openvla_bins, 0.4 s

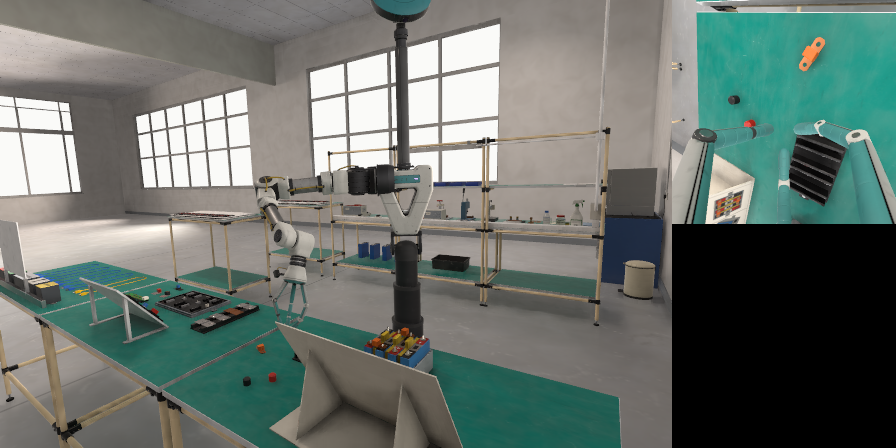R -166 345 1247, -14 96 -24, 80 26 54, 32, tips 0 -22 199, 19 11 199, -20 11 199. Base. Camera 622, -4 -99 -14

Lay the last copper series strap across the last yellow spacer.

71 148 160 184 142 102 46 128 128 128 128 128 128 128 128 128 128 128 128
